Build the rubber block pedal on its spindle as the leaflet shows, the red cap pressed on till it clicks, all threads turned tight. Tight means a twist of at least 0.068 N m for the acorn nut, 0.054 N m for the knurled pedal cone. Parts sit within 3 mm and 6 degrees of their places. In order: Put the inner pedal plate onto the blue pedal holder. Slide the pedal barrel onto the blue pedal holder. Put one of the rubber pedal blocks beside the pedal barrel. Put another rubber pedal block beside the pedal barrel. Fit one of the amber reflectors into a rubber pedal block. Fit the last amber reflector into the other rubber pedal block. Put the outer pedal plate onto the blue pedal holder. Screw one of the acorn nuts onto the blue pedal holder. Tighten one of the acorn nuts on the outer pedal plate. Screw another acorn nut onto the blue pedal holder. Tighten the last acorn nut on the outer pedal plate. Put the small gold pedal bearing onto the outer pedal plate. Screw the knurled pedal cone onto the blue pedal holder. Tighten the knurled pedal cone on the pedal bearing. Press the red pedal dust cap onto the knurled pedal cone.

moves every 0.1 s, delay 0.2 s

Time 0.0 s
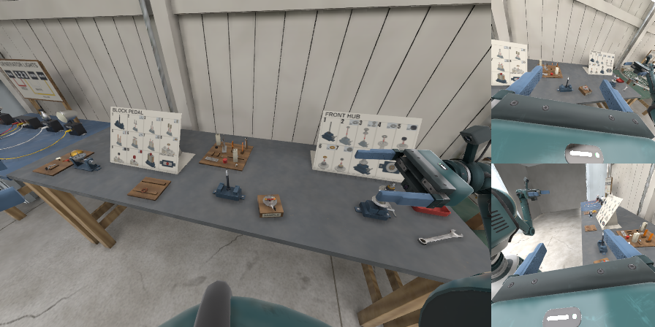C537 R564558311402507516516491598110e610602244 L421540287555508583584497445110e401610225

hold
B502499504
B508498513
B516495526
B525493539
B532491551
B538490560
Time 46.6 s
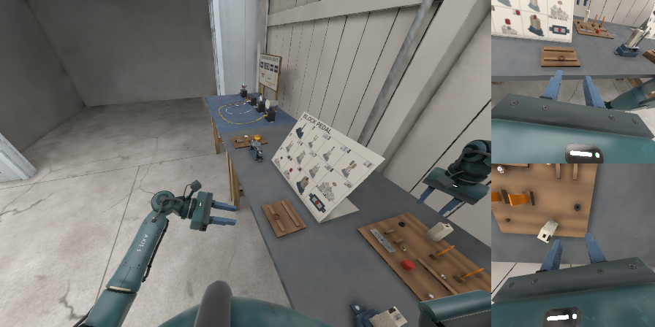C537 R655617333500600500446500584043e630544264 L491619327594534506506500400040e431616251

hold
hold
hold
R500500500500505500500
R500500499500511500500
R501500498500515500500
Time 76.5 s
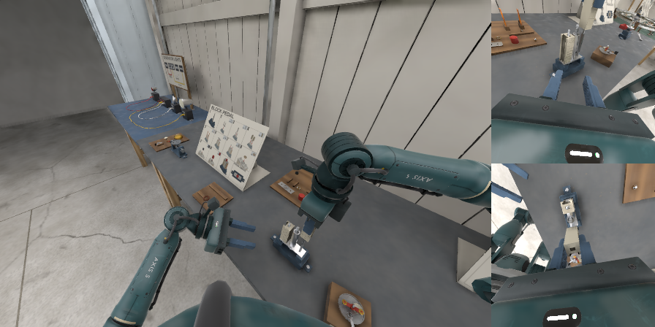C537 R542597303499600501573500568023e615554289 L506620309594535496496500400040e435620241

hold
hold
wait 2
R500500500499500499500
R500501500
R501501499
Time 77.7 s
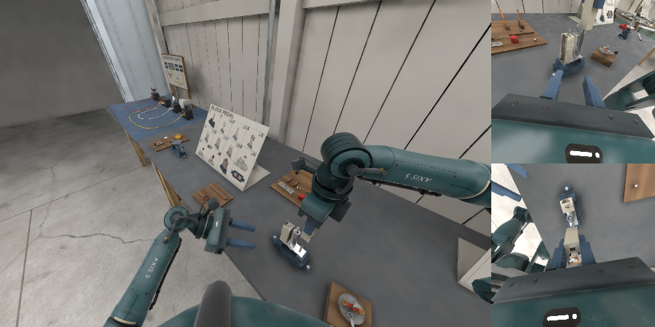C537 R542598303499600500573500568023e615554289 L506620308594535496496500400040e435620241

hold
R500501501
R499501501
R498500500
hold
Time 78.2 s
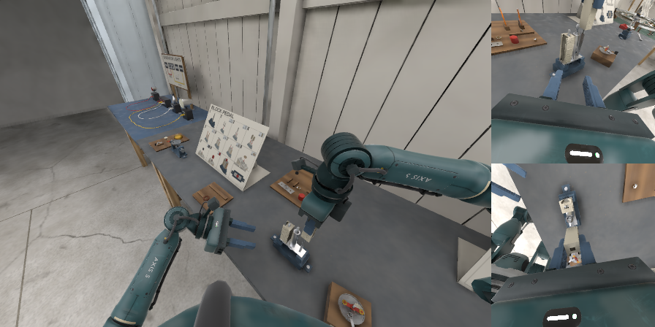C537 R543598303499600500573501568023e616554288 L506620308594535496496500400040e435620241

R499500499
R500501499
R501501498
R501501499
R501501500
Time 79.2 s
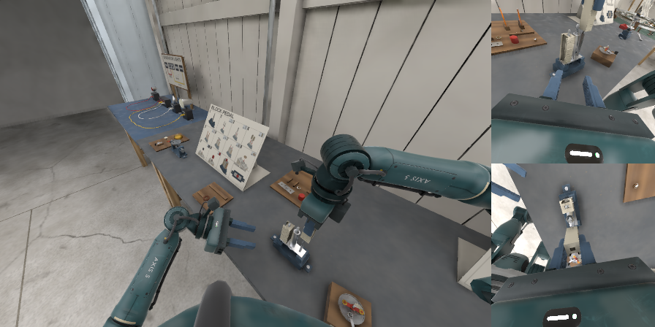C537 R542599303499600500573501568023e615555288 L506620308594535496496500400040e435620241

R500501500
R500503500
R500505500
R500505500
R500505500
R500505500
R500504500
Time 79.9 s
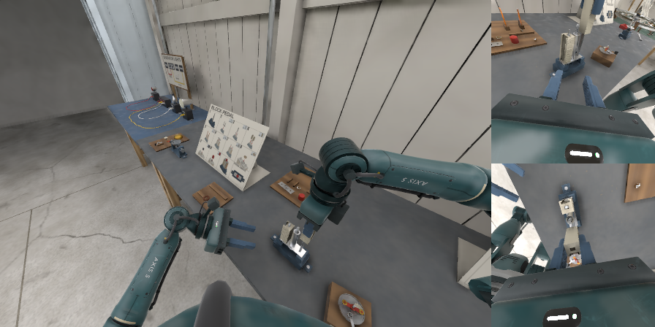C537 R543600303499600500573501568023e615556288 L506620308594535496496500400040e435620241

R500502500
hold
hold
R500509499
R500518499
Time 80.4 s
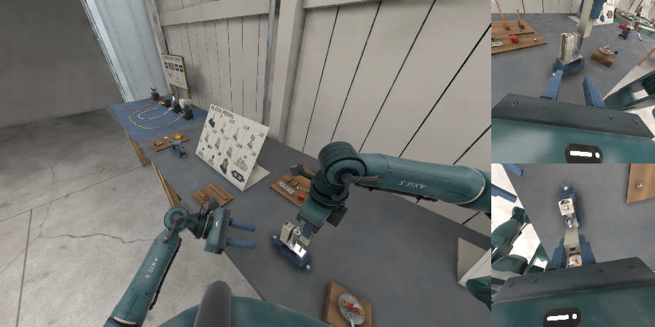C537 R542602303499600500573501568023e616556288 L506620308594535496496500400040e435620241

R500525500
R501528500
R500526499
R500521499
R500514500
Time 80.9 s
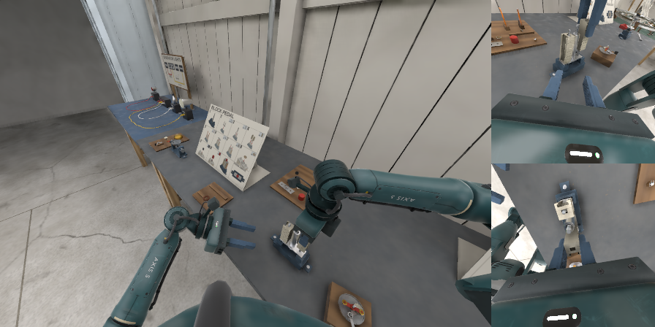C537 R543613303499600500573500568023e616560287 L506620308594535496496500400040e435620241

R501508500
hold
R500501499500500500510
hold
R500500500
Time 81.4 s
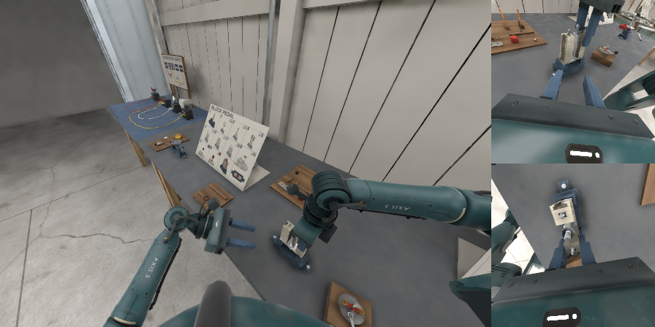C537 R543618303499600500573500568023e616563286 L506620308594535496496500400040e435620241

hold
hold
R500500500
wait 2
R500488500
R501476501
R504469506502500500500
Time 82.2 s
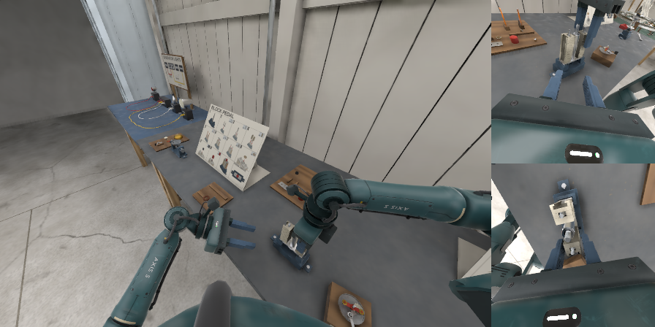C537 R543618302499600500573500568033e616563286 L506620308594535496496500400040e435620241

R509470513504500499500
R518479526510500498500
R527490538515500498500
R532495545517500498500
R533496547518501498500
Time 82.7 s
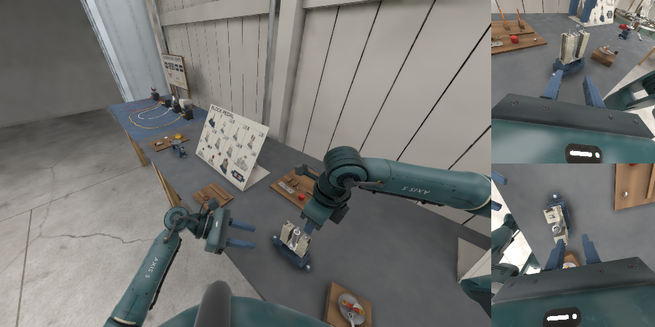C537 R547605308500600508573495568033e618557285 L506620308594535496496500400040e435620241

R533496546518501498500
R533497545516500498500
R533500544508500499500
R532502542498500500500e500496501
R532504540490501501500e494496512
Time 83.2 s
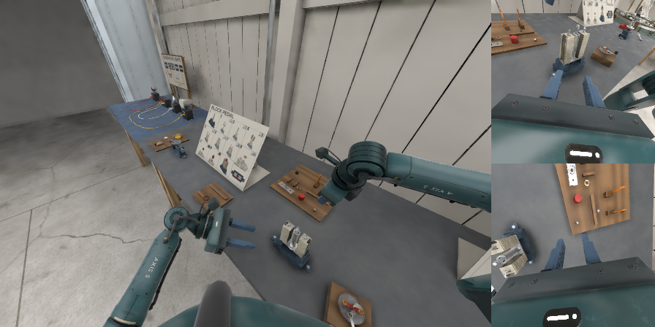C537 R566603335504592539573471562033e626554274 L506620308594535496496500400040e435620241

R532505538485501501500e488501521
R533507538483501501500
R532507538482500502500
R530509536483500502500
R527512532486500501500
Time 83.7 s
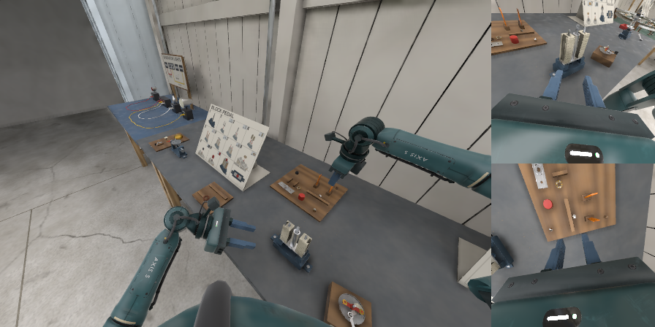C537 R581605353503598520574484565033e622554281 L506619308594535496496500400040e435620241

R519515523492500500500
R511515513
R506511506500501499500
hold
hold
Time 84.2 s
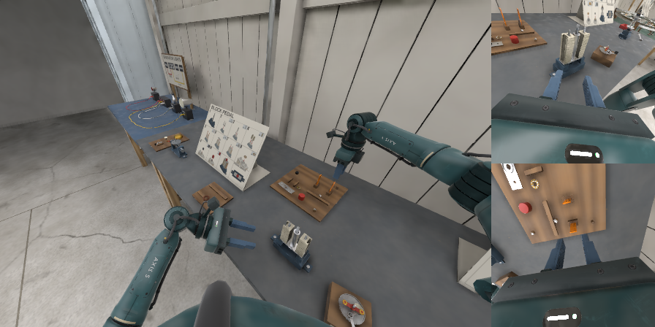C537 R593612368500600500574500567033e609556295 L506619308594535496496500400040e435620241

hold
R499513499500501500500
R498526499500502500500
R498528499
R499521499
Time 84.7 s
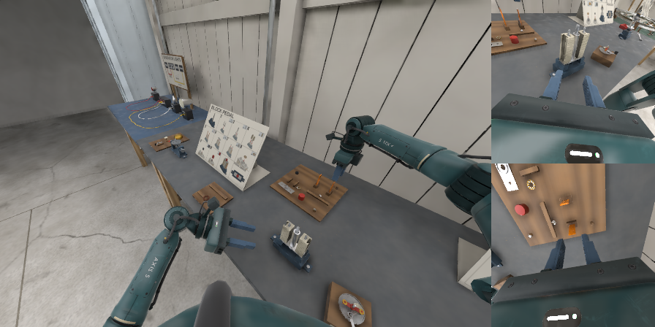C537 R593616368500600500575500566033e608557295 L506619308594535496496500400040e435620241

R500512499
R500504500
hold
R500500500500500500467
hold
hold
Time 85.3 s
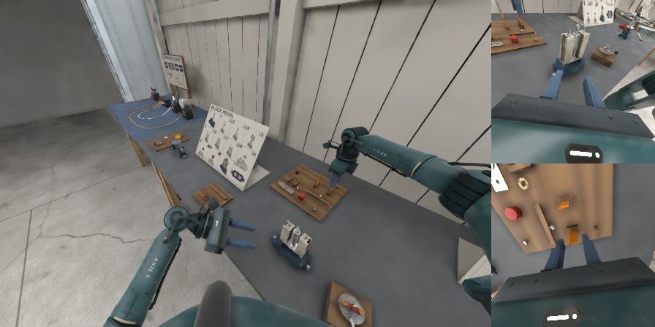C537 R593623368500600500576500565033e608560295 L506619308594535496496500400040e435620241

hold
hold
hold
hold
hold
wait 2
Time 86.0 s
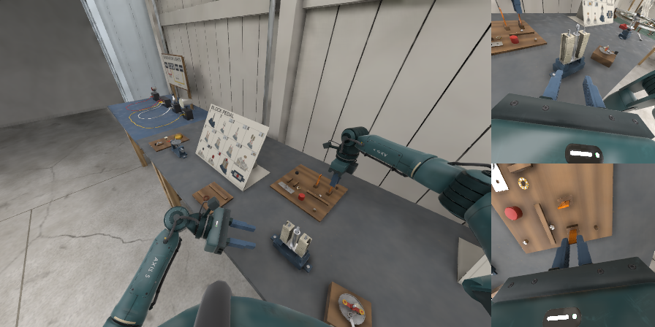C537 R593623368500600500576500565015e608560295 L506619308594535496496500400040e435620241

R500485500
R500469500
R500455500
R499450500
R496450497501501500500
R490456493503501500500
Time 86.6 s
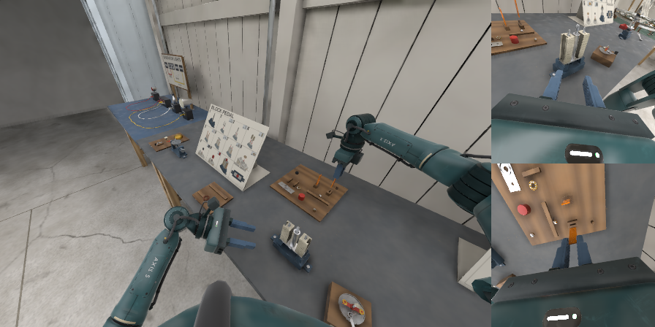C537 R593610368500600500576500565015e609556295 L506619308594535496496500400040e435620241

R479468485509500499500
R469479477515499499500
R463485471518499500500
R461486469518499500500
R459488469518499500500
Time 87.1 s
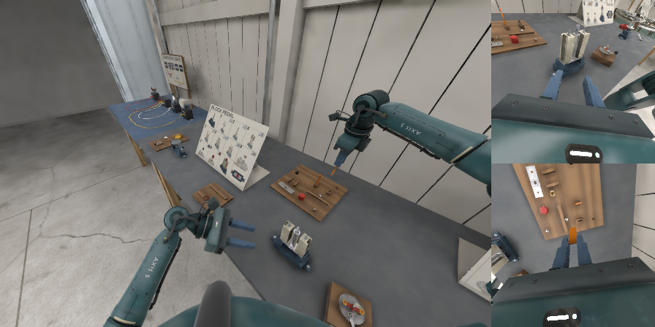C537 R585592362502599513576490564015e616550288 L506619308594535496496500400040e435620241

R459490469516499500500
R460492467e501497499
R459495465499499500500e491496513
R459497463490499500500
R460499462484499500500
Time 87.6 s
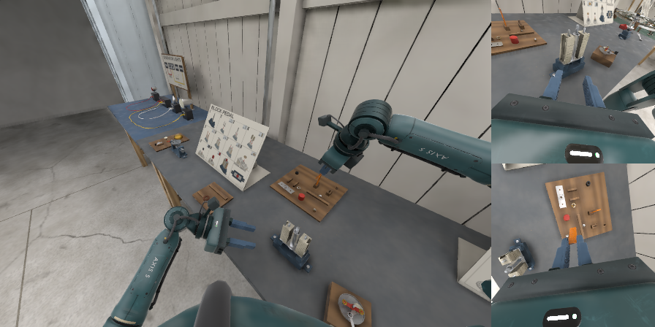C537 R562586343503592540575472560015e622550280 L506620308594535496496500400040e435620241

R460500461481499500500
R460502461480499500500
R463503463480498500500e473497526
R468505468482498500500e476493521
R477511477489499500500e484497513
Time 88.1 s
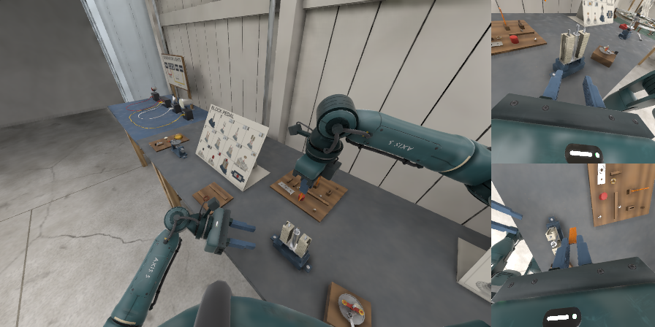C537 R541586323502599512574490567015e611550294 L506620308594535496496500400040e435620241

R486518487e492503506
R492519493e497507502
R496515497
R498508499
hold
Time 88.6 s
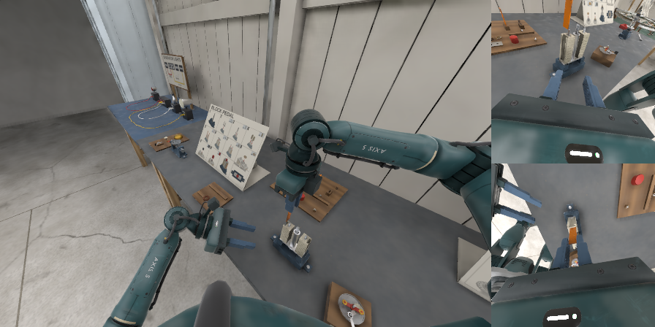C537 R532593314502600499573499569015e603550300 L506620308594535496496500400040e435620241

hold
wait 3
R501502500499500500500
R501503500
R501503500498500500500
R500503501
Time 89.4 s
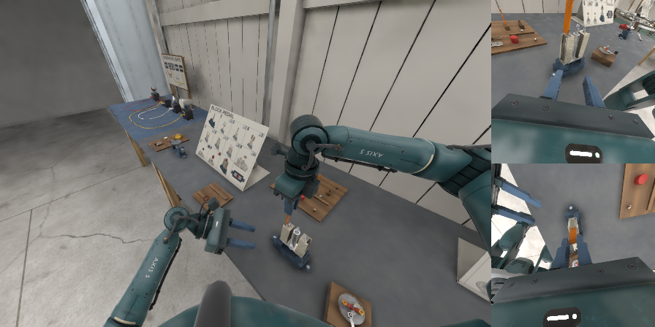C537 R532595314502600498573500569015e603551300 L506620308594535496496500400040e435620241

R500505500
R500506500
R500505500
R500504500
hold
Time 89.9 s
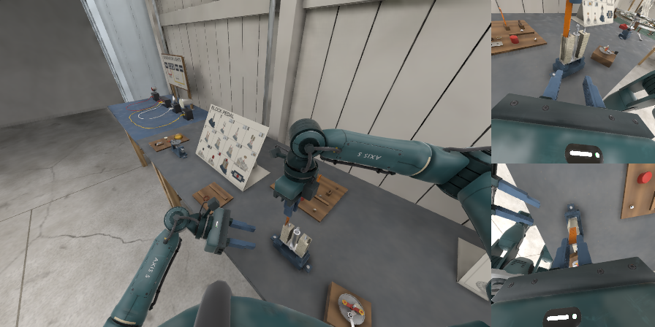C537 R532597314502600497573501569015e603552300 L506620308594535496496500400040e435620241

hold
hold
R500507500
R500514500
R500521500
R500524499
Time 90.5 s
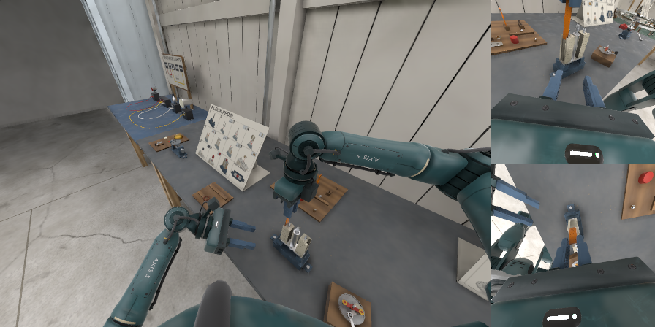C537 R532598314502600497573501569015e603553300 L506620308594535496496500400040e435620241

R500521500
R500515500
R500510500
R500506500
hold
